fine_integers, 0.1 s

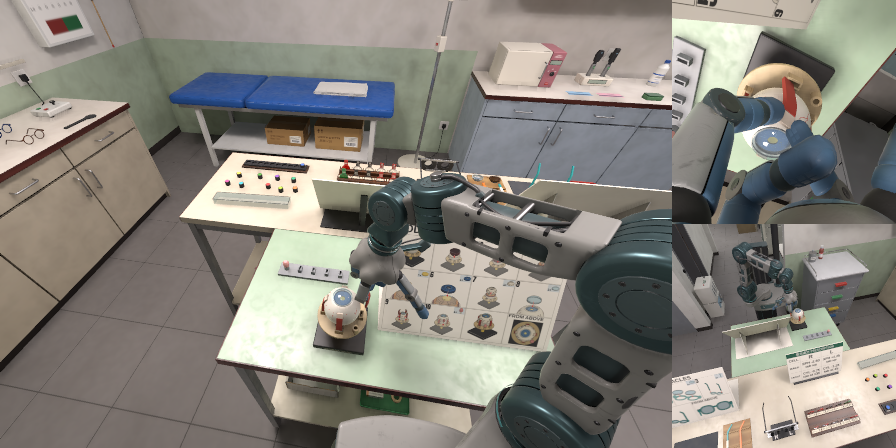R 389 168 182, 2 11 -99, -95 32 1, 10, tips 0 -13 157, 126 0 136, 0 16 159, 24 0 98. Base. Camera 21 177 733, 71 12 -69, 17 -99 0
38869,16775,18198,-17791,24884,1123,981,0,-1287,15741,12624,0,13564,0,1594,15900,2376,0,9786,0,0,0

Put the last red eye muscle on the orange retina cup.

38422,16906,18106,-19968,23422,1185,0,0,-797,15510,12587,0,13605,0,924,15600,2357,0,9866,1,4,-1
